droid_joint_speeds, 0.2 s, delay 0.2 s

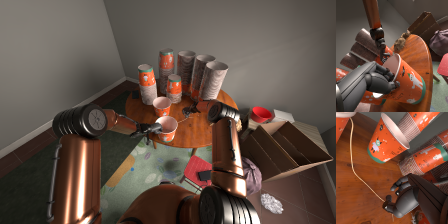R joints 26 65 3 62 11 17 -53, 647 -340 800, -1 0 -100, 98 21 -1, 6, tips 14 26 90, 15 53 92, 5 36 63, -9 34 56. L joints -15 58 -5 103 -75 -29 22, 498 -88 865, 11 -24 -96, -38 89 -27, 0, tips 13 -34 104, 18 -45 105, 3 -41 105, -11 -39 103. Torso joints 119. Camera 58 -22 1514, 67 -19 -71, -27 -96 0

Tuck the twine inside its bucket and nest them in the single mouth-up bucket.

[0.03, 0.06, 0.02, -0.05, -0.01, -0.01, -0.02, 0.92, 0.000, 0.000, 0.000, 0.000, 0.000, 0.000, 0.000, 0.000, 0.000, 0.000, 0.000, 0.000, 0.03, -0.01, -0.01, 0.02, -0.03, -0.02, 0.00, 1.00, 0.000, 0.000, 0.000, 0.000, 0.000, 0.000, 0.000, 0.000, 0.000, 0.000, 0.000, 0.000, 0.000]
